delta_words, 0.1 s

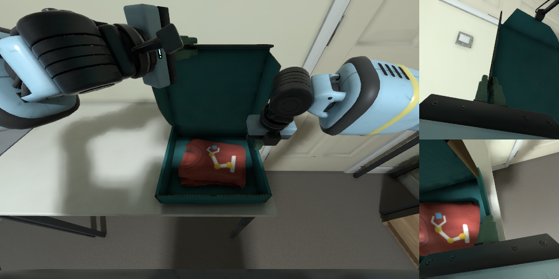R 154 347 280, 0 99 17, 100 0 0, 0. L -41 95 355, 56 15 81, -1 98 -18, 9. Base. Head 0 49. Camera 422, 0 75 66, 100 0 0

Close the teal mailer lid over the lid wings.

R down 3 tipaway 0 L left 1 down 5 tipaway 9 close 1 B500500500
